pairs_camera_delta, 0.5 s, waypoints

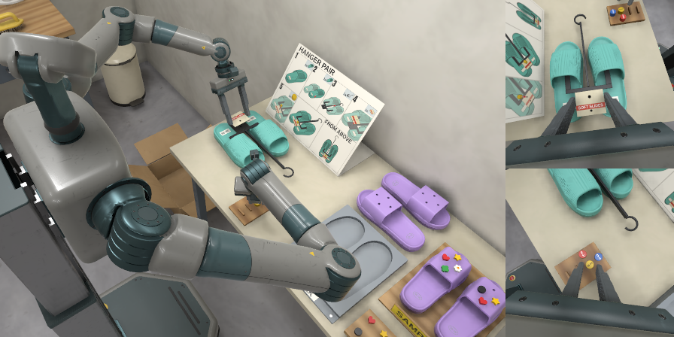R 15 103 1400, 2 33 94, 100 7 -4, 30. L -53 -194 1610, 23 84 50, -79 46 -40, 69. Base. Camera 1187, 1 -64 -77

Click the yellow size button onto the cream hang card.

R: position x=+0 y=+0 z=+0 rotation rx=+0.1 ry=+0.0 rz=+0.0 | L: position x=+0 y=+6 z=+9 rotation rx=+0.2 ry=+0.6 rz=+0.6 grip=-6 | base forward=+0 left=+0 turn_left=+0.0
